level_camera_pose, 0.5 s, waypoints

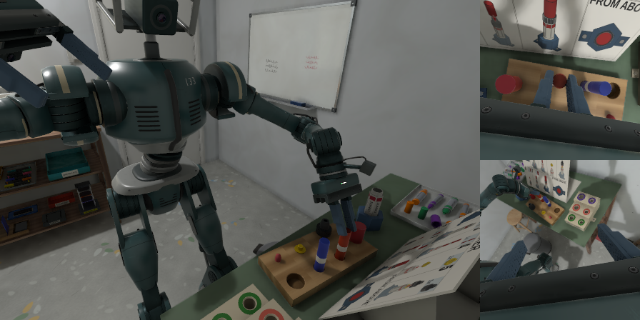R -222 46 338, 74 68 -4, -17 13 -98, 110. L 257 383 446, 24 85 -47, -89 -1 -46, 21. Base. Camera 496, 1 43 90, 100 -2 0
R445512334574568496483513402110 L564596361524585453411499454021 B500500500

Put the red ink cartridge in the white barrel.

L566582363525585454411500454017
